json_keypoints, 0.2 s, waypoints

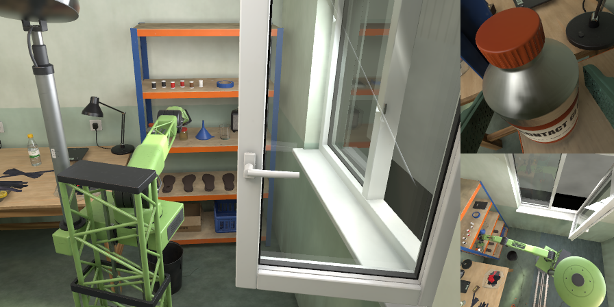R 1123 482 76, -16 85 -50, 98 18 -1, 94. Base. Camera -992 -646 974, 88 25 -40, 27 -96 1
{"arm": {"points": [1142.5, 380.1, 136.6, 1067.4, 471.7, 76.8, 1179.2, 492.5, 76.2]}, "base": [0.0, 0.0, 0.000]}

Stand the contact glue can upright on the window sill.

{"arm": {"points": [1141.6, 382.7, 137.2, 1066.7, 474.8, 77.6, 1178.6, 495.3, 77.3]}}
